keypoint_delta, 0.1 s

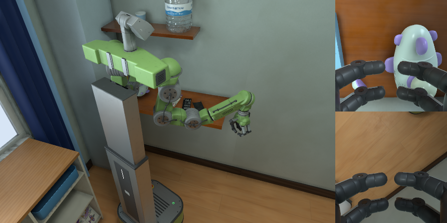R 383 1014 1081, 0 100 0, -49 0 87, 8, tips 18 -12 130, 18 12 130, -18 12 131, -18 -11 131. L -237 1025 1733, -3 100 7, -94 -5 34, 14, tips 18 15 130, 18 -15 131, -18 -15 130, -18 15 130. Base. Camera 2093, -3 61 79, 100 4 0

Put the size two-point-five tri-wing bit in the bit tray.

R500500501498500503502500495t500501500i500500500m500500500r500500500 L463495530496498501491498521t500500500i500500500m500500500r500500500 B500500500
